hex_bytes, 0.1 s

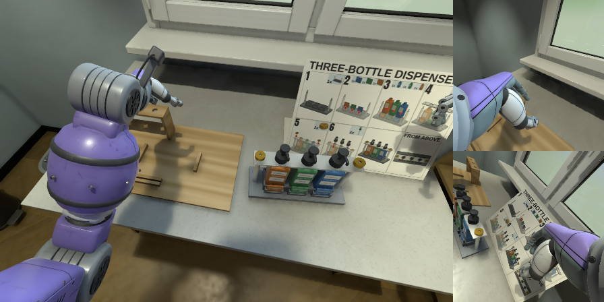R 477 330 295, -2 100 0, -43 0 90, 38, tips 15 21 124, 24 73 125, 6 73 125, -10 40 66. L -133 331 398, 47 78 42, 67 0 -74, 26, tips 15 -19 124, 15 -76 126, 6 -44 74, -10 -41 66. Base. Head 3 54. Camera 573, 0 81 58, 100 0 0

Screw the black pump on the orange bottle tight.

7B47E28008037F78119C4800800800800800800800800800800800800800800800800800800BA7800800800800800800800800800800800800800800800800800
